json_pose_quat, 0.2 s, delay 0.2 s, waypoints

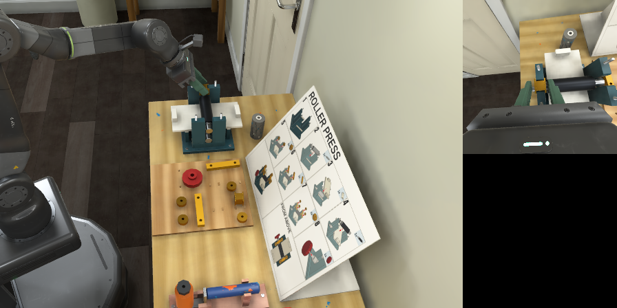R 644 -30 122, 54 -22 -82, -40 -91 -2, 33. Base. Camera 198 -833 937, 37 52 -77, 85 -52 5
{"arm": {"position": [0.644, -0.030, 0.122], "rotation": [0.053, 0.932, -0.199, 0.299], "gripper": 0.033}, "base": [0.000, 0.000, 0.000]}

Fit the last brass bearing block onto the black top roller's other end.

{"arm": {"position": [0.644, -0.030, 0.129], "rotation": [0.052, 0.932, -0.200, 0.299]}}
